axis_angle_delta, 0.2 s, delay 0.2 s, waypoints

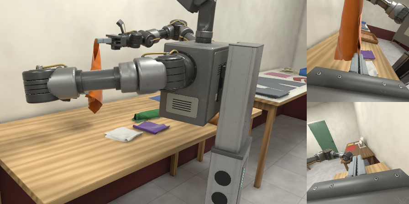R 554 -9 1234, 37 93 -3, 93 -37 0, 2. L 540 100 1012, -27 -94 -20, -96 27 0, 2. Base. Camera -280 1061 1346, 42 -86 -28, -89 -46 7

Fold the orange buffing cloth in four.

right position: 0.1 -0.1 0.0; gripper: 0.5
left position: 0.2 0.3 0.1; rotation: 0.91 -0.40 0.08 0.4; gripper: 0.4
base: 0.0 0.0 0.0
